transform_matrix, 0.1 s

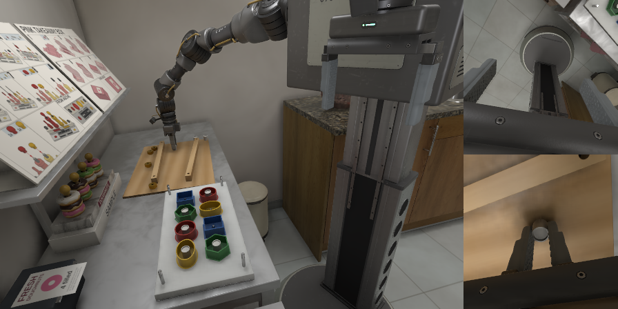R 252 -786 32, 0 0 -100, -57 -82 0, 20. L 321 138 396, 0 0 -100, 0 -100 0, 110. Base. Camera 681 302 506, -52 -73 -44, -79 61 -8
right matrix: 0.824 -0.567 0.003 0.252 -0.567 -0.824 0.000 -0.786 0.003 -0.001 -1.000 0.032; gripper: 0.020
left matrix: 1.000 0.001 -0.001 0.321 0.001 -1.000 0.001 0.138 -0.001 -0.001 -1.000 0.396; gripper: 0.110
base: 0.000 0.000 0.000

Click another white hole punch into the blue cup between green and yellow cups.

right matrix: 0.824 -0.567 0.003 0.252 -0.567 -0.824 -0.001 -0.787 0.003 -0.001 -1.000 0.046; gripper: 0.000
